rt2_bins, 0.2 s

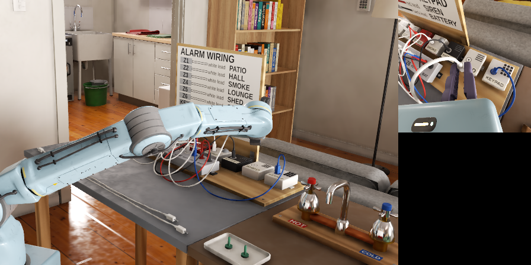R 608 -541 945, 86 10 -50, 12 -99 1, 11. Base. Camera -759 -726 1344, 93 25 -28, 27 -96 4

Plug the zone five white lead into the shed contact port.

0 135 128 128 128 128 128 255 128 128 128
